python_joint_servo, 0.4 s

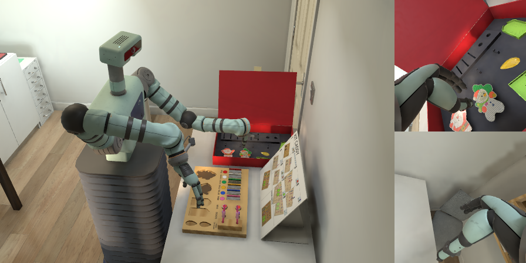R joints 9 141 -11 113 -98 67 -121, 400 -473 409, 0 0 -100, 64 -77 0, 81, tips 13 -10 103, 18 89 104, 3 90 105. L joints 48 2 -8 63 31 -145 153, 553 216 88, -1 2 -100, -6 -100 -2, 23, tips 13 -21 105, 17 -57 106, 4 -57 105. Torso joints 306. Base. Camera 562 -1288 1266, -13 80 -59, 99 14 -4
right.servo_j([0.165, 2.469, -0.184, 1.966, -1.707, 1.165, -2.112])
right.gripper.move(0.081)
right.move_thumb(0.013, -0.010, 0.103)
right.move_index(0.018, 0.089, 0.104)
right.move_middle(0.003, 0.090, 0.105)
left.servo_j([0.832, 0.042, -0.145, 1.104, 0.541, -2.532, 2.663])
left.gripper.move(0.023)
left.move_thumb(0.013, -0.021, 0.105)
left.move_index(0.017, -0.057, 0.106)
left.move_middle(0.004, -0.057, 0.105)
torso.move(0.306)
base.move(0.000, 0.000, 0.000)

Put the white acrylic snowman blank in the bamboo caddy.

right.servo_j([0.169, 2.469, -0.188, 1.968, -1.707, 1.164, -2.113])
left.servo_j([0.869, 0.058, -0.136, 1.011, 0.526, -2.479, 2.698])
left.gripper.move(0.080)
left.move_thumb(0.013, 0.008, 0.104)
left.move_index(0.017, -0.088, 0.105)
left.move_middle(0.004, -0.088, 0.106)
